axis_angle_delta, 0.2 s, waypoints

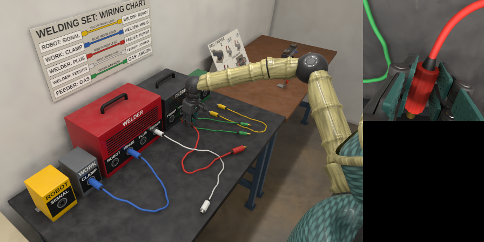R 844 -363 78, 11 -1 -99, 9 100 0, 26. Base. Camera 147 524 932, 52 -61 -60, -76 -64 0

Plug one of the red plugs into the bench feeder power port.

position: 2.1 0.5 -0.7; rotation: 0.03 -0.05 1.00 8.0; gripper: 0.0
base: 0.0 0.0 0.0
